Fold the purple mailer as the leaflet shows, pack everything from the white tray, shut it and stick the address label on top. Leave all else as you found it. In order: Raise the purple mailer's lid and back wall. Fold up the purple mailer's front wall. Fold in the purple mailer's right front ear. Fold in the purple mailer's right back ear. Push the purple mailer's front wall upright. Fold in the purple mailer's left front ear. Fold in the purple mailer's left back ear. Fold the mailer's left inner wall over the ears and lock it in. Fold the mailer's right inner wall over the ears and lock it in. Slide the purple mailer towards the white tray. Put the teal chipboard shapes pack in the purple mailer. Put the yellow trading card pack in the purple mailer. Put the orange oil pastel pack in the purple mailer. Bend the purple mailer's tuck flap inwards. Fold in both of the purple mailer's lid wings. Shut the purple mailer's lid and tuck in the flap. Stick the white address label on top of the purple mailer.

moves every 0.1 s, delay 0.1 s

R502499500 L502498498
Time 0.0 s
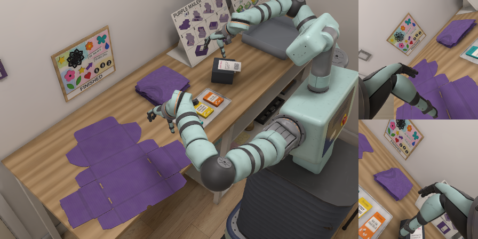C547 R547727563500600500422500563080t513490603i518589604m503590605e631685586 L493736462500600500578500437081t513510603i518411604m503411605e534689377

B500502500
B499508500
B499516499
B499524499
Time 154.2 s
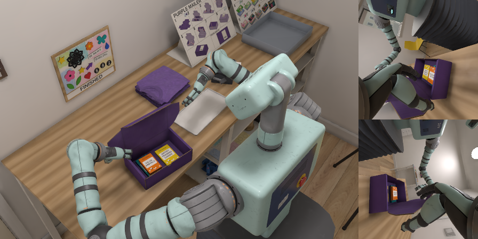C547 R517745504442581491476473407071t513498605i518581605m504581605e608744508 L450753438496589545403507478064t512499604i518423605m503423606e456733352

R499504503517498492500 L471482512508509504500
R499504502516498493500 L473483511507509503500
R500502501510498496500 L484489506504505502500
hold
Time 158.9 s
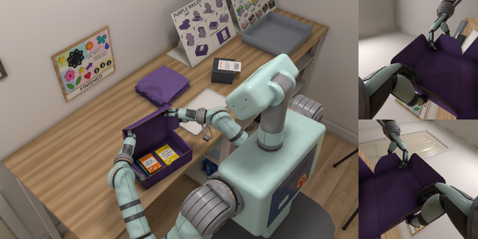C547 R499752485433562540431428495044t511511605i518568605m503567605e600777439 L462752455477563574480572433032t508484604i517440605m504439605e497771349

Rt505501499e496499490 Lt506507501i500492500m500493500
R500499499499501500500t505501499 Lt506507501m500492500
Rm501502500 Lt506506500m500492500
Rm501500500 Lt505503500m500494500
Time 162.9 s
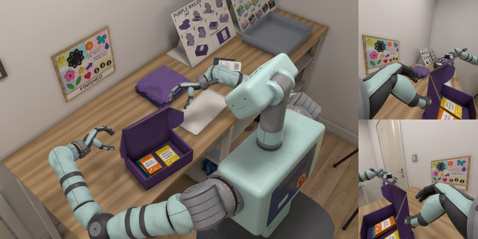C547 R507746498459556428409478534047t513509605i518568605m504569605e616745506 L448746451579556524514522403046t513490604i518432605m504431605e457736358

R489506483t500512498i500492499m500494499 L519506507t500502500i500498500
R485501482t499494500i500505500m500501500 L521501510501500500500t499507501
R486499480502500502500t500494500 L523499509503500502500t500506500
R489499479505500504500t500491501m500503501 L524499506505500504500t500503500
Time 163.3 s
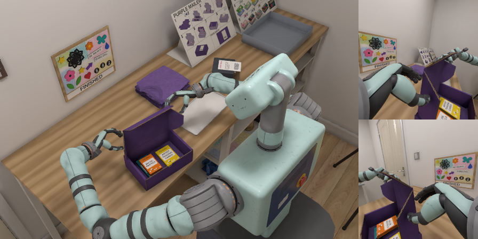C547 R501749490459556428409477534036t512516604i518564605m504566605e611747505 L456749454579556525513523404044t512489604i518432605m504432605e460740358

R498500481509500507500t500493500 L519500497509500507500
R507502484512500510500t501496500 L514502490512500509500
R511504485513500511500 L512504487513500510500
R511505487513501510500 L511505487513500510500t501499501
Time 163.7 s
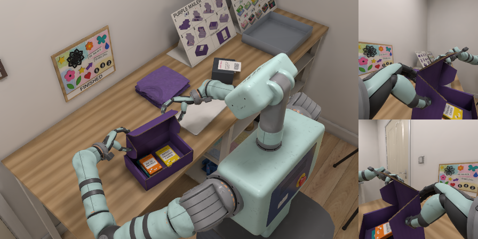C547 R501750483452561437412462529048t512507604i518568605m504568605e614753501 L463750453572561533510538408047t512492604i518432605m504432605e464746351

R510506488513501510500t502501501 L511506488513500510500t501498501
R510506487513500511500t501503500i500498500m500499499e511516480 L510507488513500510500t501498501i500501500
R509508488513500511500t501509500i500495500m500497499e511516480 L510508488513500510500t501497500i500502500
R509509488513500510500e511513482 L510509489513500510500t501493499i500505500m500502500
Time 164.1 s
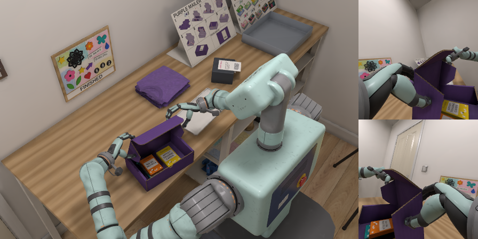C547 R505753478442564450420443520048t512508605i518568605m504568605e620759493 L467753448562564546503557418047t512491605i518431605m504432605e472754345

R509510489513500510500i500495500e512510484 L510510490514500510500t500493499
R508510489513499511500t500506500m500498500e512508485 L510510490514501511500i500506500m500503500
R507511490513499511500i500494500e511506486 L509512491513501511500t500494500
R507512491513500510500t500506499m500498500e510505487 L508513492513500510500i500506500m500502500
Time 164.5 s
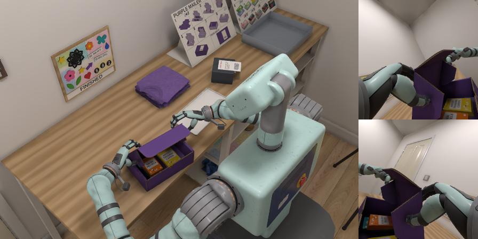C547 R508758474432562462431428507042t513511605i518567605m504565605e626763486 L470758444551562559492572431042t512488604i518432605m504434605e483762343

R507513491513500510500e509507485 L507513492513500510500t501494500m500502500
R506512492512500510500i500494499m500498500e506510481 L507512493512500509500i500506500m500502500
R503507495508500506500t501503500i500495500 L505507496507500506500
Rt501502500i500496499m500500501 L502502499t501497500i500504500
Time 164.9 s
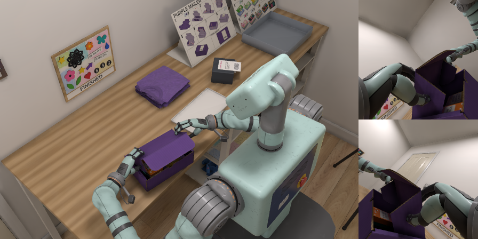C547 R511764471423558473442419494038t512513604i518565605m504563604e629766479 L473763441543557570481581445038t512486605i518434605m504437605e491768342

Rt501501500i500497500 L501500500t501498500i500503500
Ri500498500 Li500502500
R502498500t501501500i500499500 Lt500499499m500499500
R509491502498501497500t500501500i500499500
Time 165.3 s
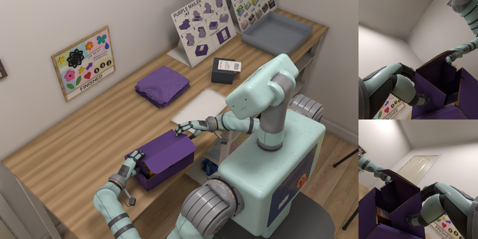C547 R511764471423558474442419493039t512512604i518565605m504563605e629766479 L473764441542557570480581445038t512486605i518434606m504437605e491767342

R515484502496503493500t500501500i500500499 Lt500499500i500502500
R512485499494504490500t500499500i500502500m500502500 Lt501499500
R506490498492504487500t500493500i500508500m500509500
R502493498490505485500t500487500i500513500m500514499 Lt501499500
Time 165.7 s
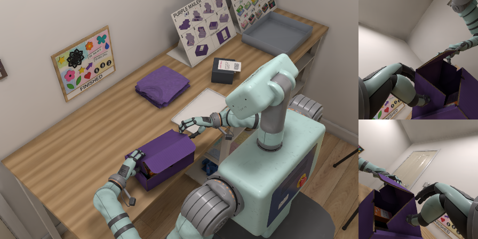C547 R515759471429565473433426500040t512512604i518565605m504564605e633763482 L473764441542558570480581445039t512487604i518434606m504436605e491767342

R501494498490505485500t500485500i500515500m500516500 Li500502499
R501494498491505485500i500511500
R501494498491505485500t501494500
R501493497490505485500 Li500502500
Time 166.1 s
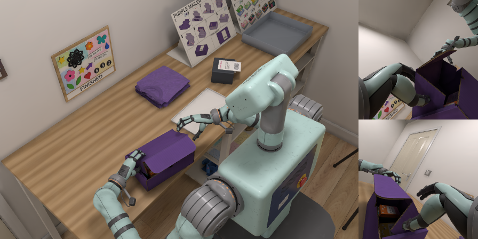C547 R516757471443576468418445515071t512497604i518581605m504581606e626766481 L473764441542558570480581445039t512487604i518434605m504436605e491767342

R501493497490505485500m500501500
R501494498491505485500
R502494497491505485500e482493515
R502494497491505485500e481491516
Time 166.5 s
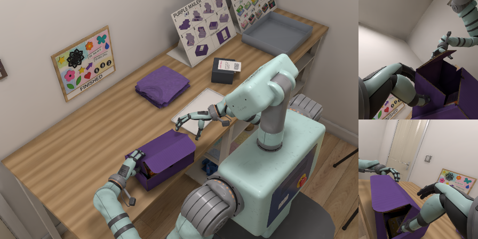C547 R517755469458582460410468528073t513496604i518582605m504582606e619764487 L473764441542558570480581445039t512487604i518433605m504436605e491767342

R501494498491505485500
R501494498491505485500
R501494498491505485500
R502495498491505485500
